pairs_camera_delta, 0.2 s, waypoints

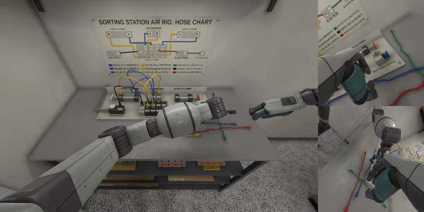R 498 49 619, 5 40 91, -100 -4 7, 24, tips 21 36 153, 34 80 154, 9 80 154. L 251 71 787, -1 67 74, 9 74 -67, 11, tips 24 -36 133, 26 -81 136, 9 -54 93. Base. Head 0 45. Camera 666, 0 -71 -71

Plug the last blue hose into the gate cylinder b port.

R: position x=+0 y=+0 z=+0 grip=+1 thumb thumb_x=+0 thumb_y=+0 thumb_z=+0 index index_x=+0 index_y=+0 index_z=+0 middle middle_x=+0 middle_y=+0 middle_z=+0 | L: position x=+33 y=+15 z=+6 rotation rx=+0.0 ry=+5.3 rz=+4.6 grip=-1 thumb thumb_x=+0 thumb_y=+0 thumb_z=+0 index index_x=+0 index_y=+0 index_z=+0 middle middle_x=+0 middle_y=+0 middle_z=+0 | base forward=+0 left=+0 turn_left=+0.0
